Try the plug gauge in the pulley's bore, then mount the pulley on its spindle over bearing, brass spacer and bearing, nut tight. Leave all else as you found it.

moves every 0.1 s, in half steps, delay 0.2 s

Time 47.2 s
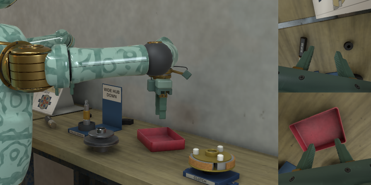C512 R524598613499600500516500401048e512540540 L425597701500600499592501539050e356550681

R597522449500512500500
R596522450500512500500
R593522451500510497500
R589522453500510497500
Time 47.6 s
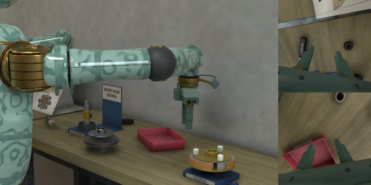C512 R542602603499600500509500400048e513541537 L425597701500600499592501539050e356550681

R574518459501508498500
R554512473501506498500
R528504486
R508500496498502499500
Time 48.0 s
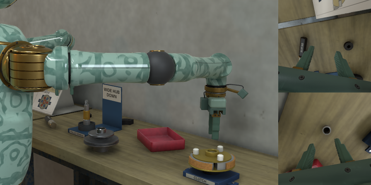C512 R563607592499600500502500400048e512545542 L425597701499600499592501539050e356550681

hold
hold
hold
R500500500
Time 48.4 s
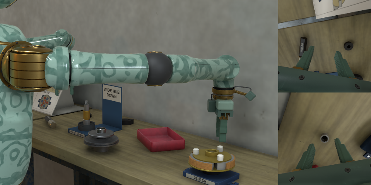C512 R565608591499600500500500400048e511545544 L425597701499600499592501539050e356550681

R500504500
R499512502
R499524502
R498538499
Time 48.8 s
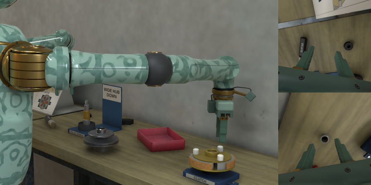C512 R565609592499600500500500400048e511546544 L425597701500600499592501539050e356550681

R498544499
R500540500
R500530500
R498518499
